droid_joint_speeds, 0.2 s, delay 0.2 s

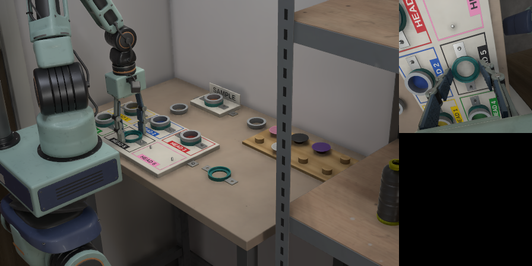R joints -69 29 -40 136 41 27 84, 309 182 39, 1 0 -100, -100 -3 -1, 60. Torso joints 399. Base. Camera -537 -1224 876, 54 70 -47, 77 -63 -5

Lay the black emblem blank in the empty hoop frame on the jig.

[-0.01, -0.02, -0.04, 0.00, -0.03, 0.02, 0.01, 0.48, 0.000, 0.000, 0.000, 0.00]
